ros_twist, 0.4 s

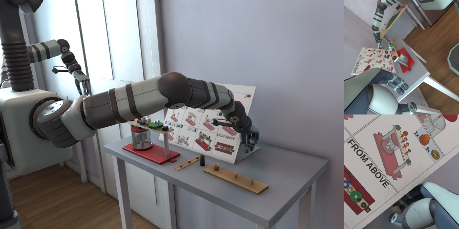R 644 -408 52, 6 -1 -100, 100 0 6, 9, tips 12 27 104, 20 49 105, 6 49 105, -8 34 49. L 415 376 229, 1 0 -100, -17 99 0, 25, tips 13 -20 104, 20 -58 105, 5 -58 105, -8 -34 55. Base. Camera -184 -902 469, 66 70 -27, 72 -69 -7

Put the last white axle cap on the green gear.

right_twist: {linear: {x: -0.013, y: 0.022, z: 0.243}, angular: {x: 0.00, y: 0.00, z: 0.00}}
right_gripper: {position: 0.000}
right_thumb: {thumb_x: 0.000, thumb_y: 0.000, thumb_z: 0.000}
right_index: {index_x: 0.000, index_y: 0.000, index_z: 0.000}
right_middle: {middle_x: 0.000, middle_y: 0.000, middle_z: 0.000}
right_ring: {ring_x: 0.000, ring_y: 0.001, ring_z: -0.002}
left_twist: {linear: {x: 0.000, y: 0.000, z: 0.000}, angular: {x: 0.00, y: 0.00, z: 0.00}}
left_gripper: {position: 0.025}
left_thumb: {thumb_x: 0.000, thumb_y: 0.000, thumb_z: 0.000}
left_index: {index_x: 0.000, index_y: 0.000, index_z: 0.000}
left_middle: {middle_x: 0.000, middle_y: 0.000, middle_z: 0.000}
left_ring: {ring_x: 0.000, ring_y: 0.000, ring_z: 0.000}
cmd_vel: {linear: {x: 0.000, y: 0.000}, angular: {z: 0.000}}
